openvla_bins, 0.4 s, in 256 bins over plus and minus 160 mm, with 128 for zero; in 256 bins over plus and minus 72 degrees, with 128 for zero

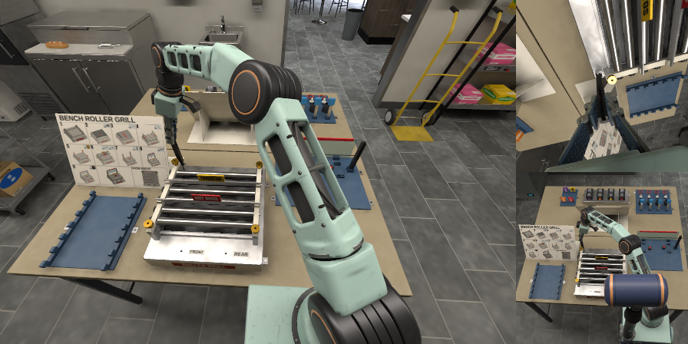R -308 -126 734, -29 61 74, -6 76 -65, 15. Base. Head 3 50. Camera 717, 0 -65 -76

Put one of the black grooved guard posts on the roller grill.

127 132 132 128 128 128 15 128 128 128 128 128
